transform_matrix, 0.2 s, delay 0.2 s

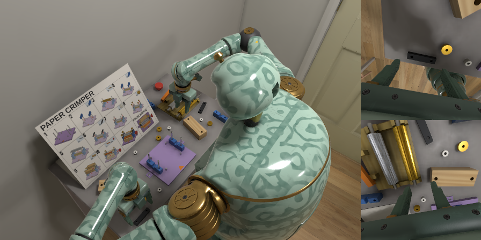R 454 -194 84, 0 1 -100, -100 0 0, 42. L 287 254 56, -20 0 -98, -1 -100 0, 87. Base. Camera -37 448 996, 39 -50 -78, -78 -62 1
right matrix: -0.001 -1.000 -0.002 0.454 -1.000 0.001 0.012 -0.194 -0.012 0.002 -1.000 0.084; gripper: 0.042
left matrix: 0.979 -0.008 -0.202 0.287 -0.007 -1.000 0.005 0.254 -0.202 -0.003 -0.979 0.056; gripper: 0.087
base: 0.000 0.000 0.000

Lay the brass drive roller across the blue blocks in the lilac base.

right matrix: -0.002 -1.000 0.001 0.471 -1.000 0.002 0.007 -0.257 -0.007 -0.001 -1.000 0.063
left matrix: 0.979 -0.008 -0.202 0.287 -0.007 -1.000 0.006 0.254 -0.202 -0.004 -0.979 0.056
